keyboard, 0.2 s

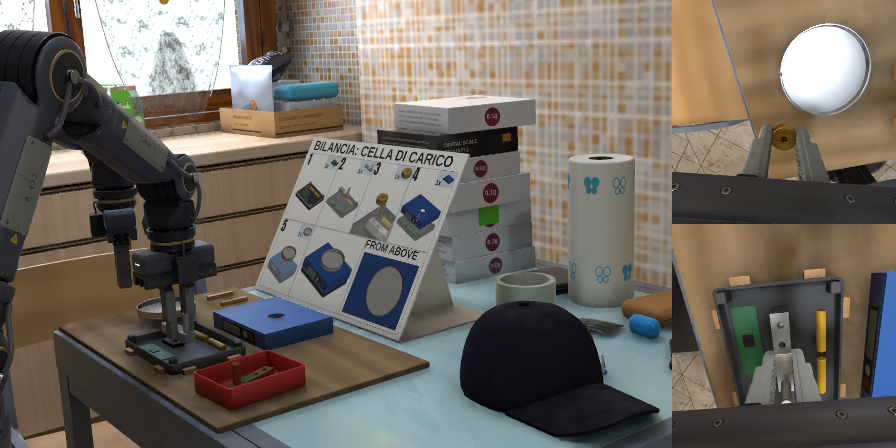R -251 421 1352, 0 100 0, 82 0 57, 15. L -370 388 1539, 0 100 0, 30 0 -95, 22. Base. Camera 465, -1 20 98, 100 5 0

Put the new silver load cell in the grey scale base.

R> f5 x15 L> x22
